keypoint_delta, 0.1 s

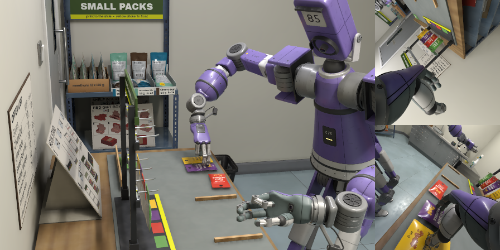R 75 712 1753, -3 100 4, 20 4 -98, 75, tips 16 2 124, 24 92 126, 7 92 125, -10 40 66. L 146 505 906, -81 -11 -57, 58 -11 -81, 40, tips 15 -19 125, 24 -74 125, 7 -74 125, -10 -40 66. Base. Camera 757, 1 31 95, 100 -2 0

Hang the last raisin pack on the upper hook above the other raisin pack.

R495506507499497502498501512t500503500i500498500m500499500r500500500 L500500500502499496497500503t499500500i500500500m500500500r500500500 B500500500
